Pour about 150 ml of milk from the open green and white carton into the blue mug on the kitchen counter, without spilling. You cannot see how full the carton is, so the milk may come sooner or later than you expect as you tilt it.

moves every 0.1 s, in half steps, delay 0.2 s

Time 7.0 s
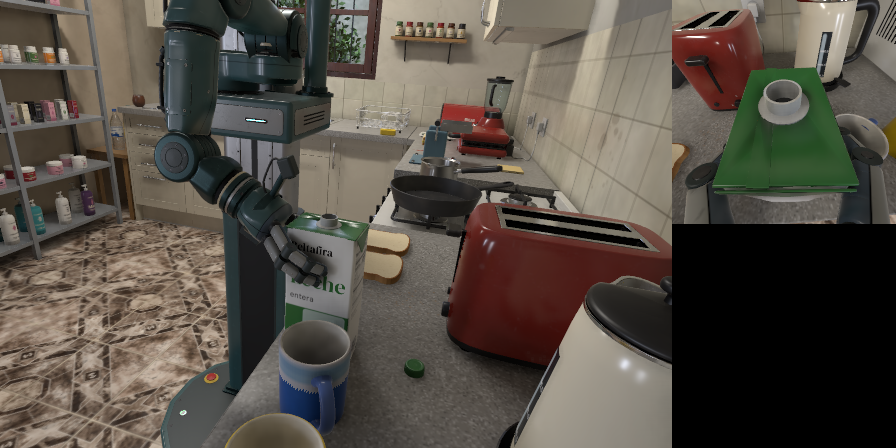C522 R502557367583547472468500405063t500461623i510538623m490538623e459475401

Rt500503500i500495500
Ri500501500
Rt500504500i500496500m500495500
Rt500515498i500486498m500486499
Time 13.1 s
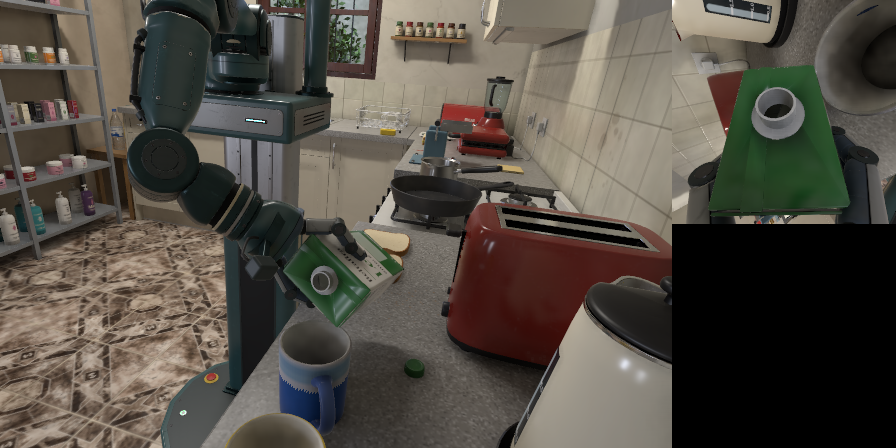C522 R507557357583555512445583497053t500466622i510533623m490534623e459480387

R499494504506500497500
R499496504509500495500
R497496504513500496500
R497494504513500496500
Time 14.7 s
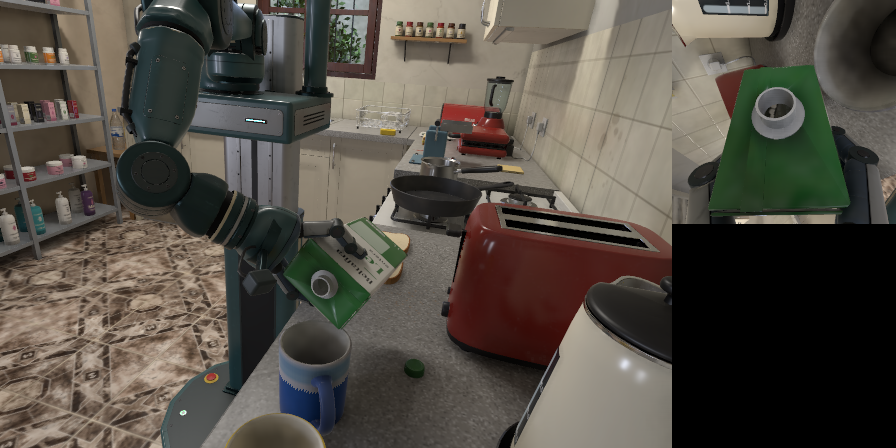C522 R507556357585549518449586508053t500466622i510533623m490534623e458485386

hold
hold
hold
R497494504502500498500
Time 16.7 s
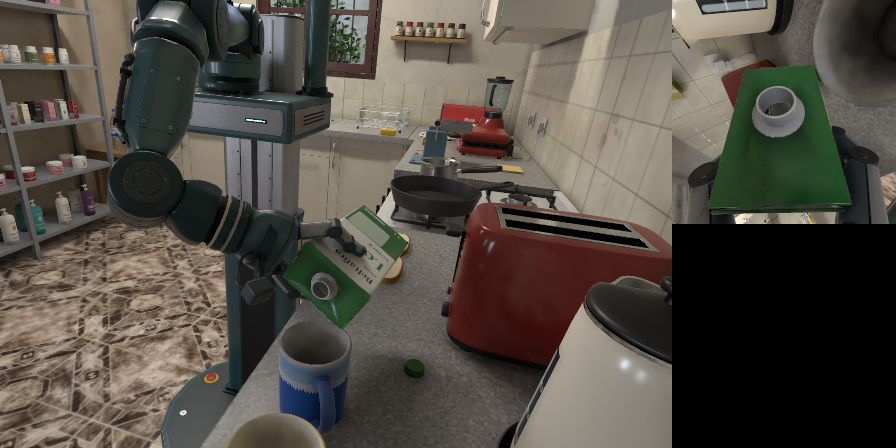C522 R507555357587544523452586516053t500466622i510533623m490534623e456489385

R497494504509500495500
R497494504506500497500
R499494504506500497500
R499494504
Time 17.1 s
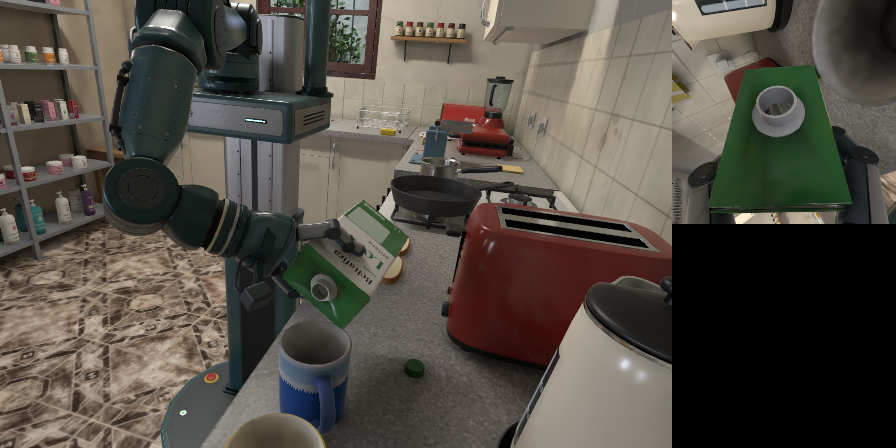C522 R507555357588541525454587521053t500466622i510533623m490534623e455491385

R497494504
hold
hold
hold
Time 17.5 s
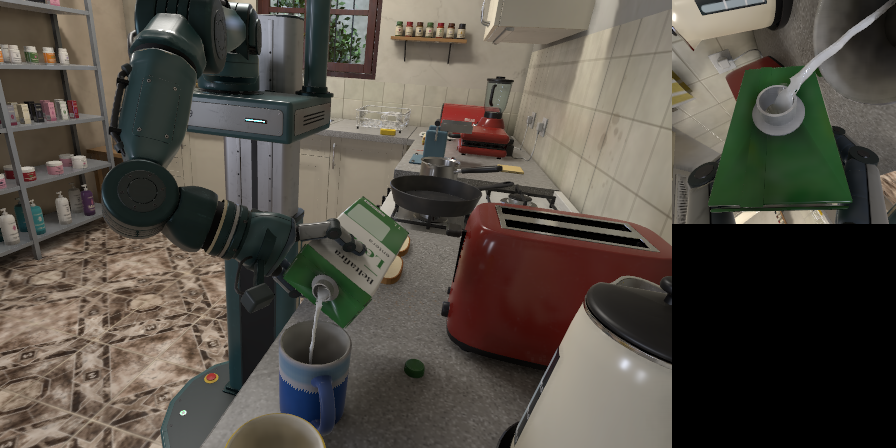C522 R507554357588540526455586522053t500466622i510533623m490534623e455492385

hold
hold
hold
R497496504502500498500
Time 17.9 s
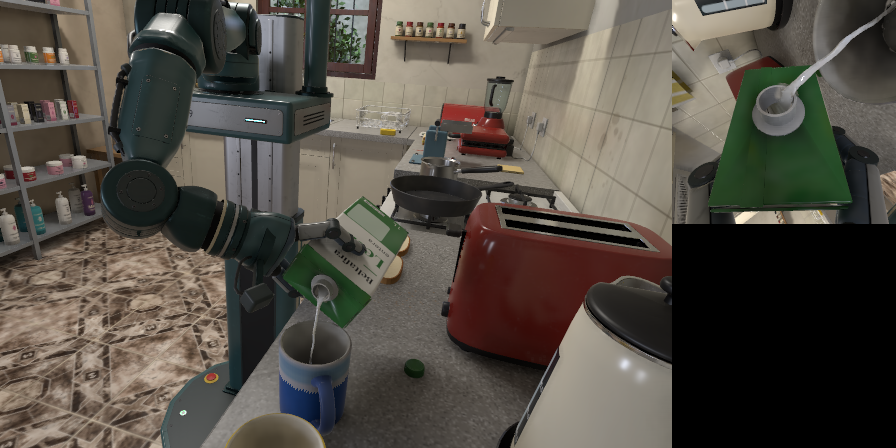C522 R507554357588540526455586522053t500466622i510533623m490534623e455492385

hold
R497496504502500498500
hold
R497494504502500498500
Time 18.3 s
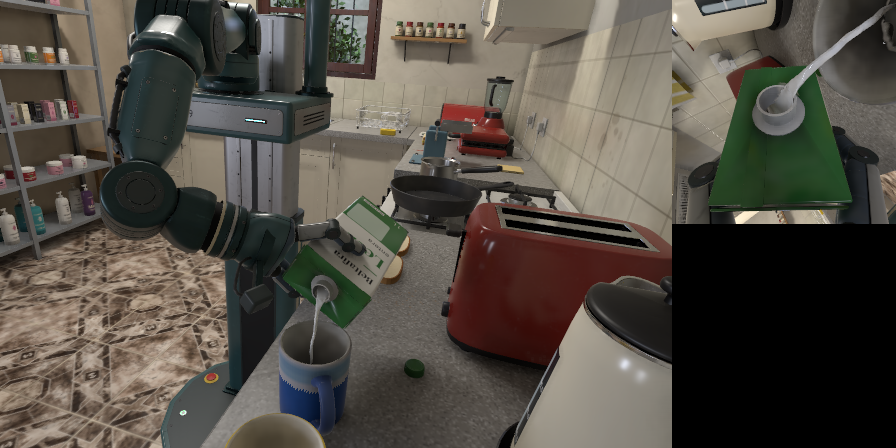C522 R507554357588539526455587523053t500466622i510533623m490534623e455493385

R497494504504500499500
hold
hold
hold
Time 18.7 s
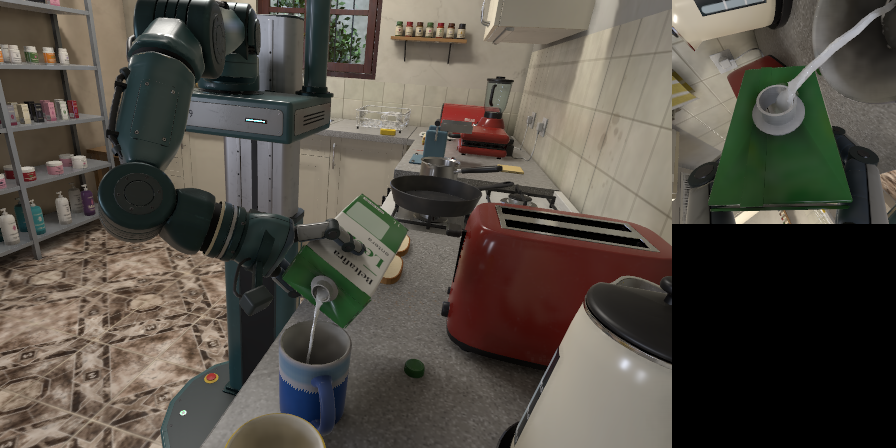C522 R507554357589538527456586524053t500466622i510533623m490534623e455494385

hold
hold
hold
R497494504502500498500
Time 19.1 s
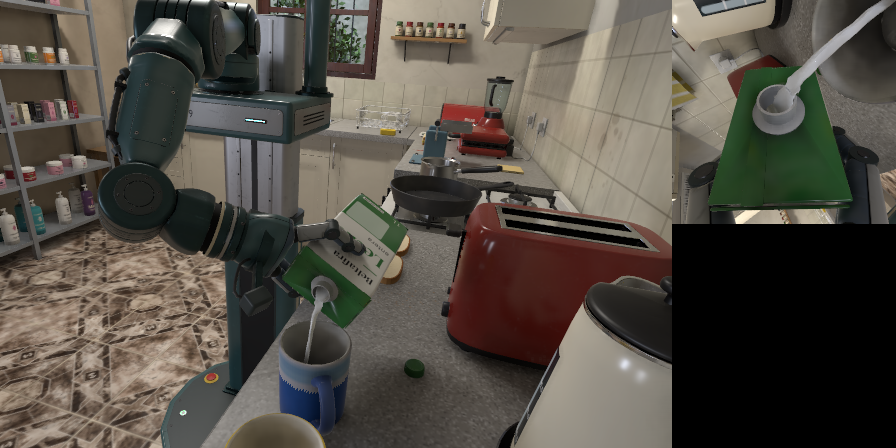C522 R507554357589538527456586524053t500466622i510533623m490534623e455494385

hold
R497496504502500498500
hold
R499496506502500498500
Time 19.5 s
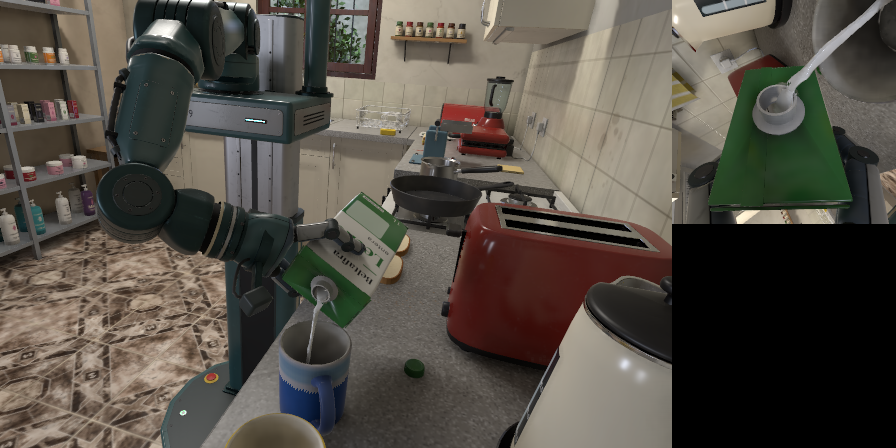C522 R507554357589537527456586525053t500466622i510533623m490534623e455494385

R499494506
R497494504502500498500
hold
hold
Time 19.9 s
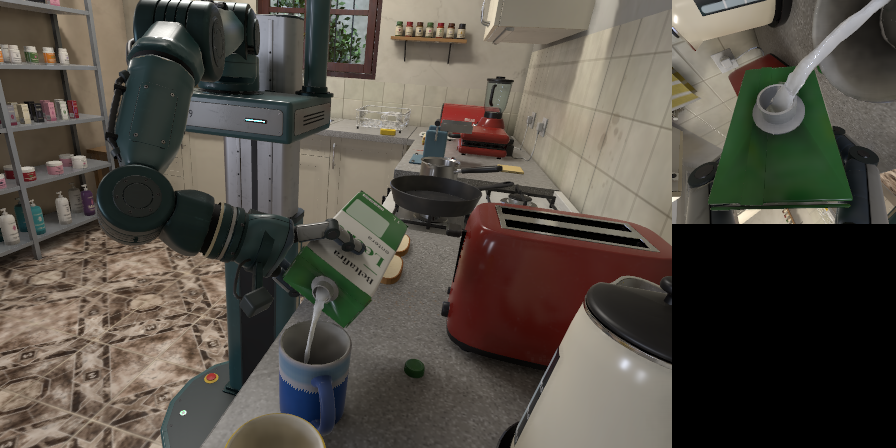C522 R507554357589537528457586526053t500466622i510533623m490534623e455495385

hold
hold
hold
hold
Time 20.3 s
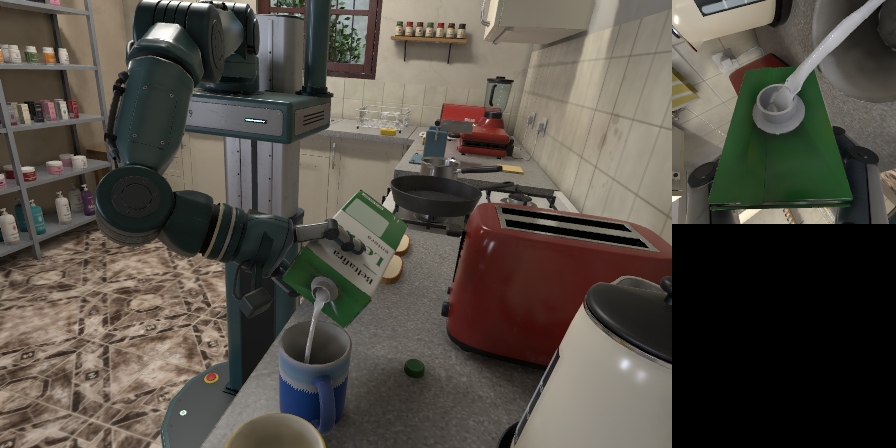C522 R507554357589536528457586526053t500466622i510533623m490534623e455495385

R497496504502500500500
hold
R497496504502500498500
hold
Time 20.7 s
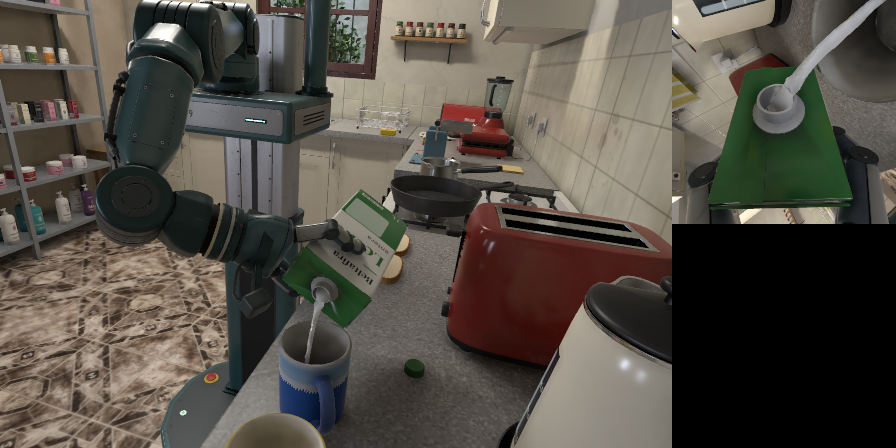C522 R507554357589537528456586527053t500466622i510533623m490534623e455495385

hold
R499494506
R499494506502500498500
hold
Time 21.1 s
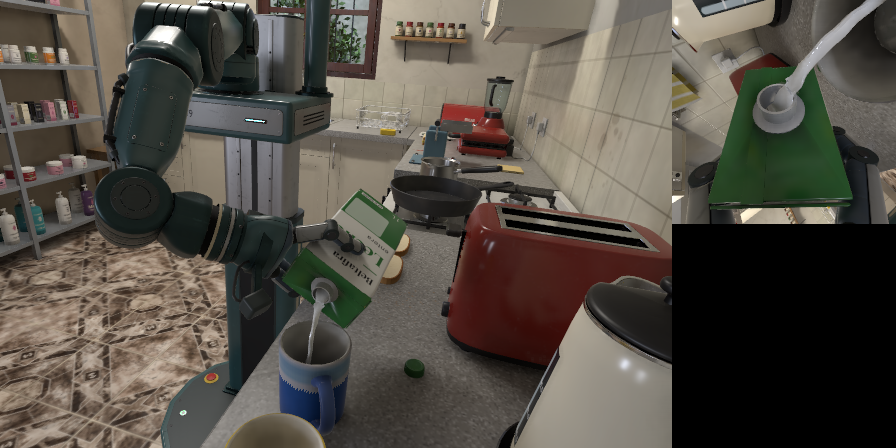C522 R507554357589536528457586527053t500466622i510533623m490534623e455496385

R497496504
hold
hold
hold
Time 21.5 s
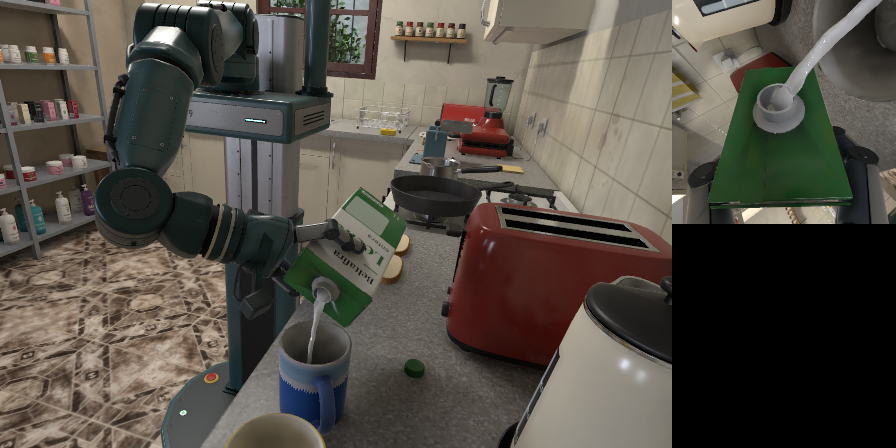C522 R507554357589535528457586528053t500466622i510533623m490534623e454496385

hold
hold
hold
hold
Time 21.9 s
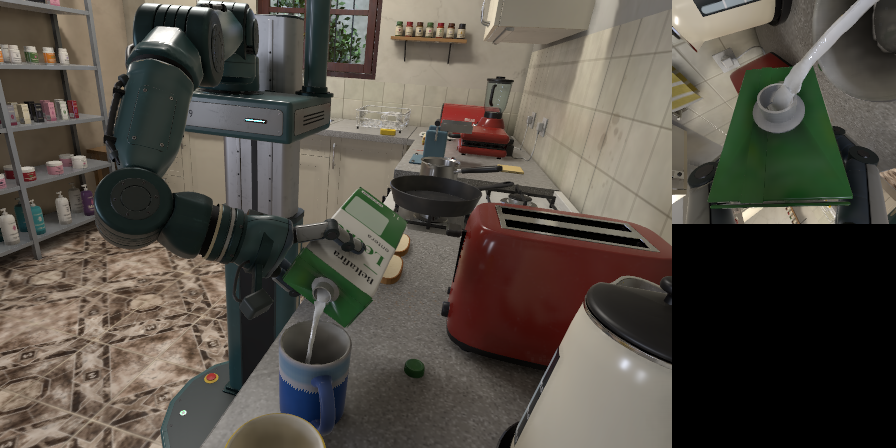C522 R507554357589535528457586528053t500466622i510533623m490534623e454496385

hold
R497496504502500498500
hold
hold
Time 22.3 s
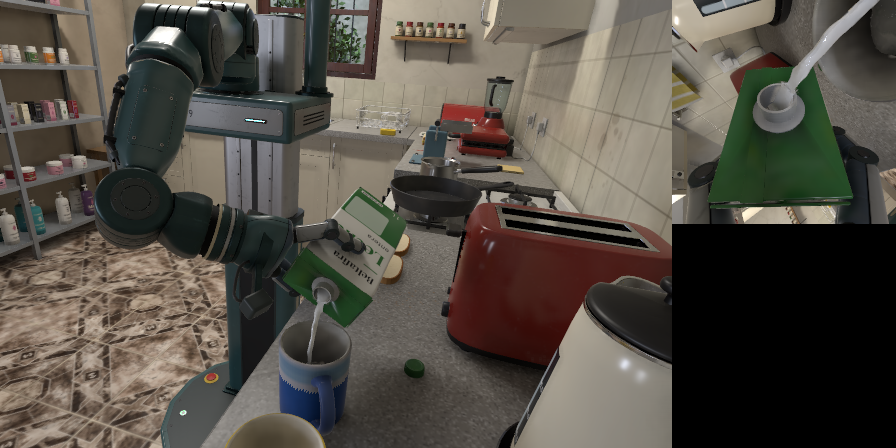C522 R507554357589535529457586528053t500466622i510533623m490534623e454497385

hold
R499494504502500500500
hold
R497496506
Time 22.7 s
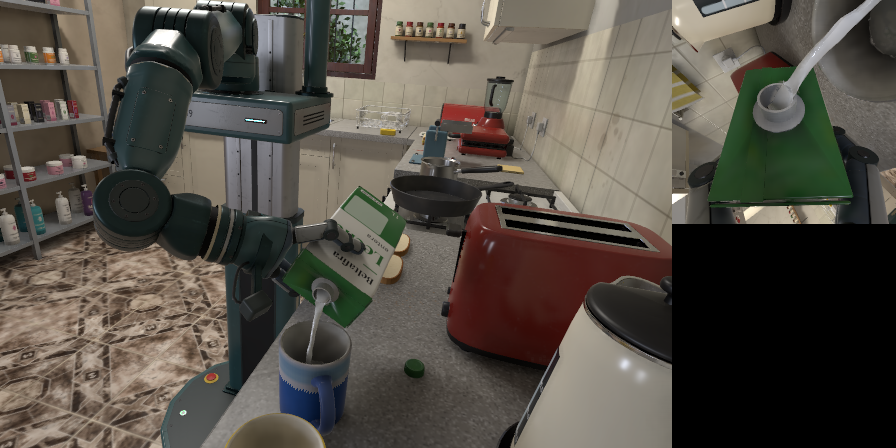C522 R507553357589535529457586529053t500466622i510533623m490534623e454497385

hold
hold
hold
hold
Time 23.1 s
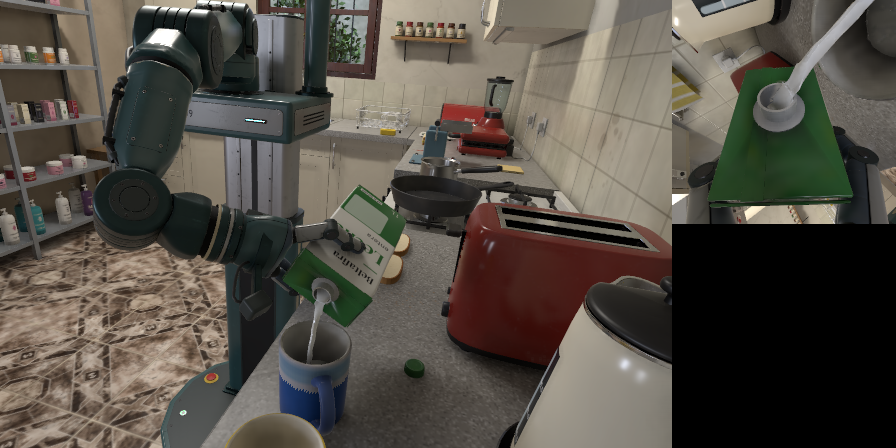C522 R507553357589535529457586529053t500466622i510533623m490534623e454497385

hold
R497494504
R495494503
R495494503496502499500
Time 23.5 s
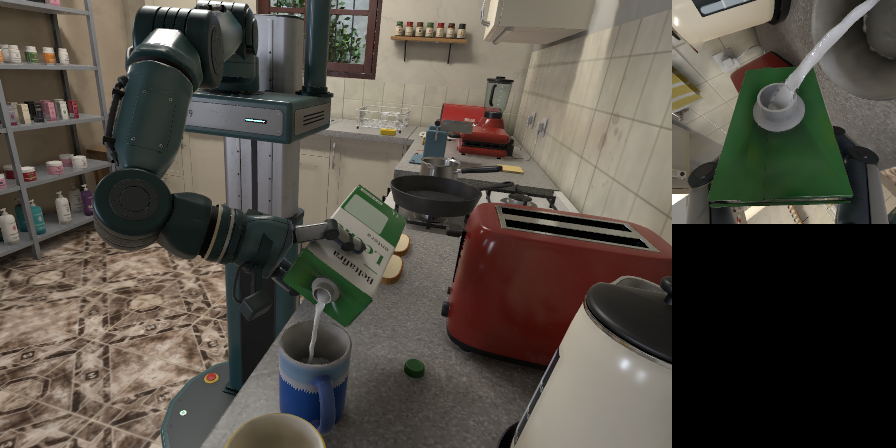C522 R507553357589535529457586529053t500466622i510533623m490534623e454497385

R496496501490500503500
R496498499481500507500
R496500499474500511500
R497502504472500510500
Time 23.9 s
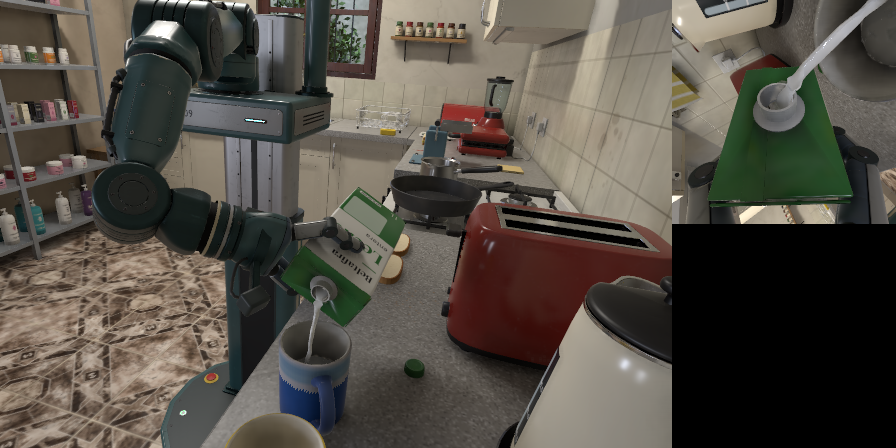C522 R506553356588539526455586523053t500466622i510533623m490534623e455492385

R499504506472500510500
R501504508472500512500
R501502510474500513500
R500502512474500511500
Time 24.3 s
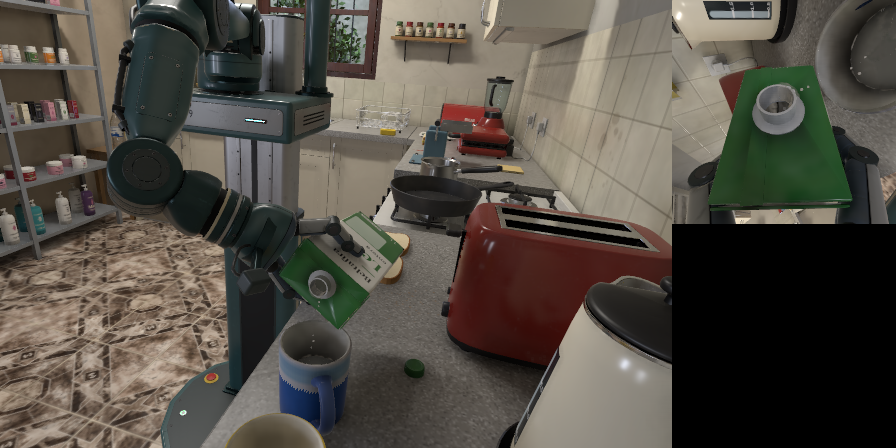C522 R506555356584551516447585504053t500466622i510533623m490534623e457483386

R500504512474500511500
R501502508479498509500
R499498506483498506500
R497496504490500503500
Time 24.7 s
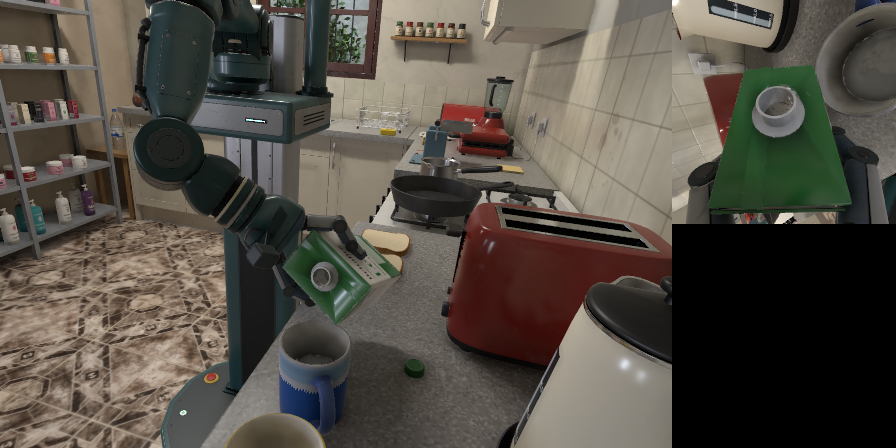C522 R507557357580560505440579488053t500466622i510533623m490534623e460475389

R497496504496500501500
hold
R497496504500500500500
hold
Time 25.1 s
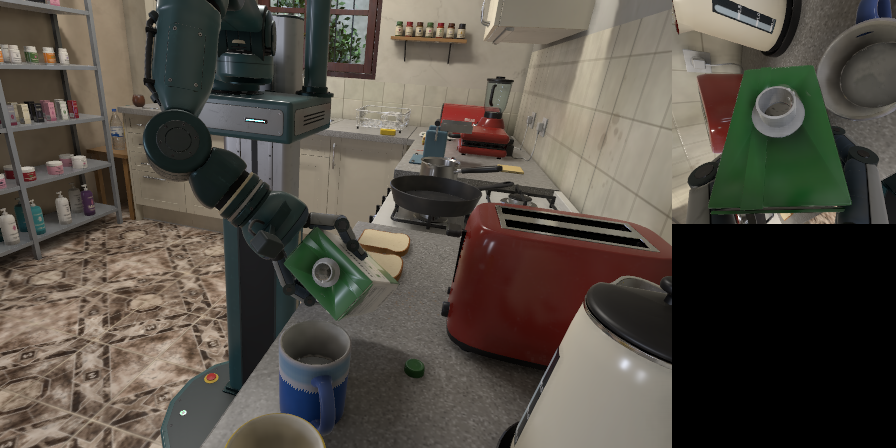C522 R507557357578562502439577483053t500466622i510533623m490534623e461474389

hold
hold
hold
hold
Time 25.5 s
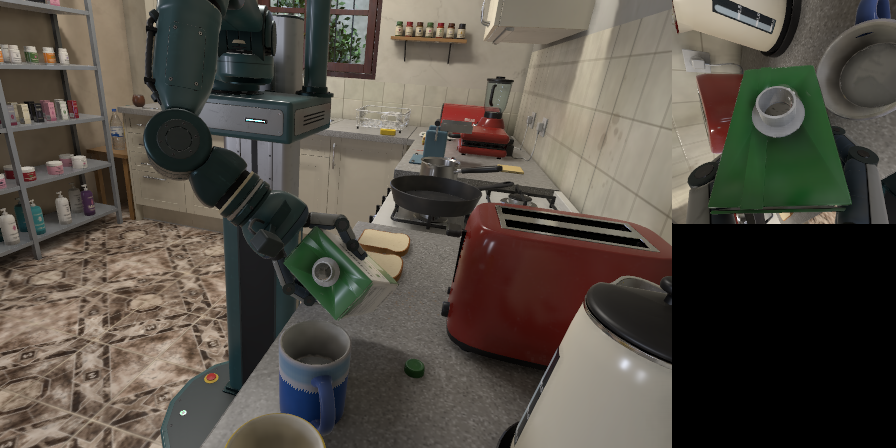C522 R507557357578562502439577483053t500466622i510533623m490534623e461473390

hold
hold
hold
hold
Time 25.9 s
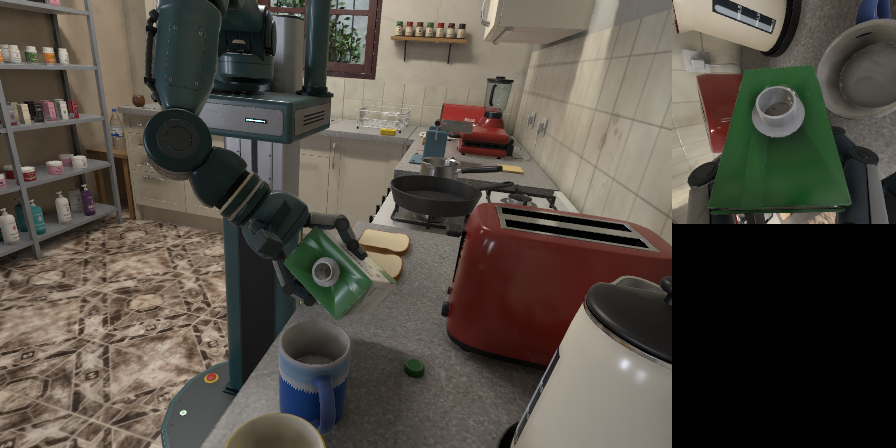C522 R507557357578562502439577483053t500466622i510533623m490534623e461473390

hold
hold
hold
hold
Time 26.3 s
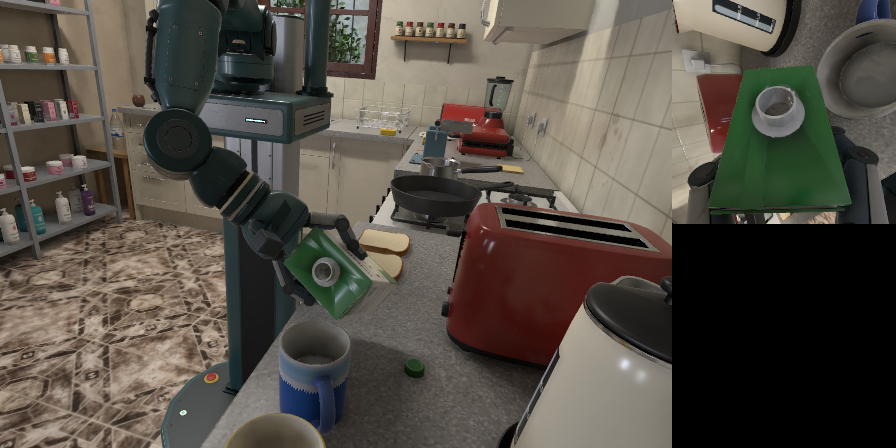C522 R507557357578562502439577483053t500466622i510533623m490534623e461473390

hold
hold
hold
hold
